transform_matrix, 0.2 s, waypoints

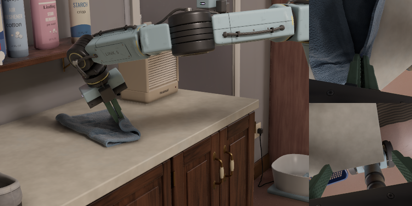R 422 22 1055, 0 0 -100, 0 -100 0, 110. L 458 462 895, -8 -44 -90, -56 -72 41, 3. Camera -421 1465 1294, 58 -77 -27, -80 -59 -4
right matrix: 1.000 0.000 0.001 0.422 0.000 -1.000 0.000 0.022 0.001 0.000 -1.000 1.055; gripper: 0.110
left matrix: 0.825 -0.559 -0.084 0.458 -0.534 -0.724 -0.437 0.462 0.184 0.405 -0.896 0.895; gripper: 0.003

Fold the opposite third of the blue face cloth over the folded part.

right matrix: 1.000 0.000 0.000 0.421 0.000 -1.000 0.000 0.022 0.000 0.000 -1.000 1.055
left matrix: 0.849 -0.524 -0.068 0.452 -0.507 -0.772 -0.382 0.504 0.148 0.359 -0.922 0.896; gripper: 0.002
